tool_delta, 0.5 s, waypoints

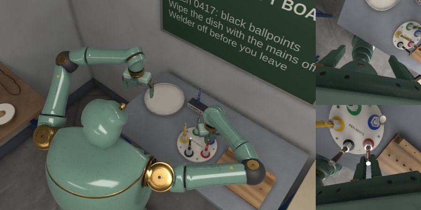R 208 1166 683, 0 100 0, 99 0 11, 12. L -111 965 824, 0 100 0, 93 0 -36, 110. Base. Camera 2166, -2 79 61, 100 3 0

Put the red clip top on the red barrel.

R500501503500500614515 L501500500 B500500500
